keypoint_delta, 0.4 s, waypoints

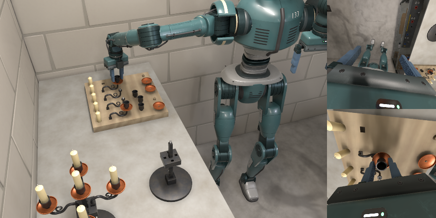R -248 822 1266, -6 100 -1, 81 6 59, 37. L 477 523 849, 0 100 0, -99 0 -10, 110. Base. Camera 1780, -1 63 78, 100 2 0

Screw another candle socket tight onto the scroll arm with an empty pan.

R500500501530502520469498477 L500500500 B500500500
